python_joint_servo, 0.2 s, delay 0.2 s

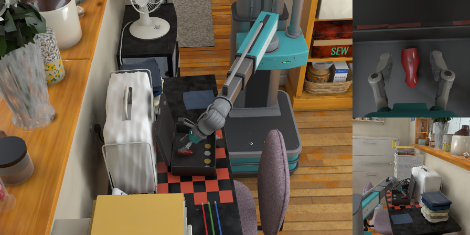R joints 24 112 139 -40 -76 -105, 714 -425 58, -3 -67 -74, -100 5 -1, 46. Torso joints 452. Camera 2024 -366 1431, -73 -4 -68, -1 100 -5
arm.servo_j([0.413, 0.112, 0.139, -0.703, -1.324, -1.841])
arm.gripper.move(0.046)
torso.move(0.452)

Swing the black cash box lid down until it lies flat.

arm.servo_j([0.415, 0.112, 0.139, -0.694, -1.325, -1.844])
torso.move(0.500)
